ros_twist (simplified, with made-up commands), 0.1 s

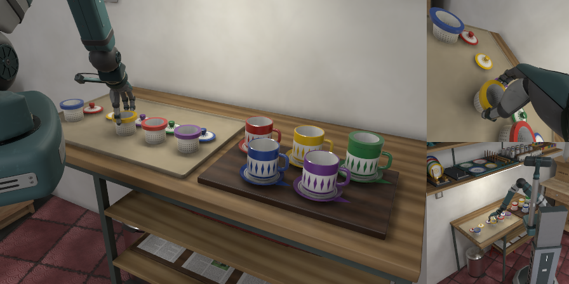R 338 478 66, 0 0 -100, 53 85 0, 70, tips 15 4 124, 21 89 125, 4 89 125. Base. Camera 162 -597 484, 37 82 -44, 91 -41 0

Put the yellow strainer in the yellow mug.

twist: {linear: {x: 0.009, y: -0.010, z: 0.099}, angular: {x: 0.00, y: 0.00, z: 0.00}}
gripper: {position: 0.056}
thumb: {thumb_x: 0.000, thumb_y: 0.000, thumb_z: 0.000}
index: {index_x: 0.000, index_y: 0.000, index_z: 0.000}
middle: {middle_x: 0.000, middle_y: 0.000, middle_z: 0.000}
cmd_vel: {linear: {x: 0.000, y: 0.000}, angular: {z: 0.00}}
